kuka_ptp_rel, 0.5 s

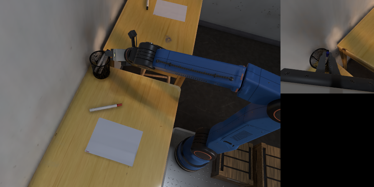R joints 8 -10 113 -31 31 -109, 887 -234 137, 69 -37 -62, -69 -60 -41, 11. Camera 648 364 891, 5 -50 -86, -96 -27 10

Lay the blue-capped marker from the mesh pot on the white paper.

PTP_REL {A1 1.21, A2 -0.98, A3 -5.14, A4 5.78, A5 4.84, A6 -7.15}
GRIP(0.3)
